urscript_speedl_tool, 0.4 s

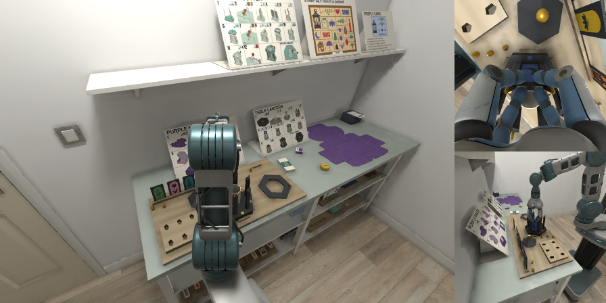R -31 586 590, 0 100 0, 73 0 69, 23, tips 0 -21 157, 21 0 158, 0 21 157, -21 0 158. Base. Camera 752, 0 58 81, 100 0 0

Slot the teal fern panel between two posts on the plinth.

speedl(in_tool([0.103, -0.042, -0.078, 0.01, -0.01, 0.65]), a=5)
rq_move(214)
set_thumb([0.000, 0.006, 0.000])
set_index([-0.006, 0.000, 0.000])
set_middle([0.000, -0.006, 0.000])
set_ring([0.007, 0.000, 0.000])
set_base([0.000, 0.000, 0.000])
